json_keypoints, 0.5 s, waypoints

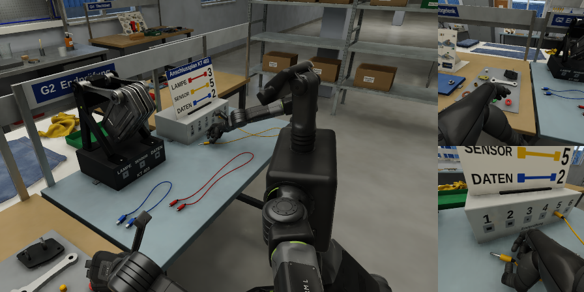R 478 -494 19, 45 32 -83, 57 -82 -1, 12, tips 18 28 107, 17 67 108, 6 44 74, -10 40 66, -21 39 60. L 378 370 172, 11 -63 -77, -98 -17 0, 96, tips 15 12 123, 21 -106 124, 4 -106 125, -13 -107 122, -28 -104 102. Base. Camera 20 753 757, 27 -82 -50, -95 -31 0
{"right": {"points": [424.2, -532.3, 119.5, 469.1, -480.9, 19.5, 487.5, -507.7, 19.3], "thumb": [17.5, 27.8, 106.6], "index": [17.2, 67.0, 108.0], "middle": [6.3, 43.5, 74.1], "ring": [-9.7, 40.5, 65.8], "little": [-21.2, 39.1, 59.6]}, "left": {"points": [364.9, 445.7, 263.4, 321.3, 359.5, 171.5, 435.6, 379.6, 171.7], "thumb": [15.1, 12.0, 123.1], "index": [21.1, -105.7, 124.2], "middle": [4.0, -106.2, 125.3], "ring": [-12.5, -106.9, 121.5], "little": [-28.2, -104.4, 102.2]}, "base": [0.0, 0.0, 0.000]}

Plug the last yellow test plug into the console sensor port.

{"right": {"points": [441.5, -524.7, 99.6, 484.5, -480.3, -4.0, 498.2, -500.3, -4.1], "thumb": [17.5, 32.8, 106.6], "index": [18.5, 60.1, 108.1], "middle": [6.3, 43.7, 73.7], "ring": [-9.8, 40.3, 65.4], "little": [-20.9, 39.0, 59.7]}, "left": {"points": [365.4, 445.7, 263.2, 321.8, 359.5, 171.4, 436.0, 379.6, 171.5], "thumb": [15.0, 12.0, 123.1], "index": [21.1, -105.6, 124.2], "middle": [3.9, -106.2, 125.3]}}
